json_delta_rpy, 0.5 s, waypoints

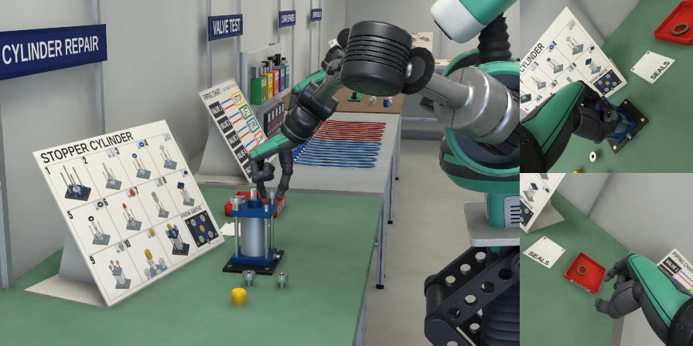R 444 -290 231, 0 0 -100, 100 -1 0, 22, tips 15 22 124, 15 73 126, 7 44 74, -10 40 66, -21 39 59. L 463 72 143, 0 0 -100, -97 26 0, 9, tips 16 -30 124, 15 -63 126, 7 -44 67, -10 -40 60, -21 -40 54. Base. Camera 178 1563 525, 20 -96 -22, -98 -20 0

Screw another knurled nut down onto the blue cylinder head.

{"right": {"position": {"x": -0.4, "y": -0.6, "z": -0.1}, "thumb": {"thumb_x": -0.2, "thumb_y": -0.5, "thumb_z": 0.0}, "index": {"index_x": 0.0, "index_y": -0.9, "index_z": 0.0}, "middle": {"middle_x": 0.0, "middle_y": 0.2, "middle_z": -0.1}, "ring": {"ring_x": -0.2, "ring_y": 0.1, "ring_z": -0.8}, "little": {"little_x": 0.1, "little_y": 0.7, "little_z": -0.9}}, "left": {"position": {"x": -0.5, "y": -2.1, "z": 0.7}, "rotation": {"roll": -0.3, "pitch": -0.1, "yaw": -46.1}, "grip": 0.00, "thumb": {"thumb_x": -0.7, "thumb_y": -15.6, "thumb_z": -5.1}, "index": {"index_x": 3.0, "index_y": 17.0, "index_z": -5.3}, "middle": {"middle_x": 0.0, "middle_y": 0.0, "middle_z": -3.2}, "ring": {"ring_x": 0.0, "ring_y": -1.1, "ring_z": -2.7}, "little": {"little_x": -0.1, "little_y": -1.3, "little_z": -2.7}}, "base": {"forward": -0.1, "left": 0.0, "turn_left": 0.0}}
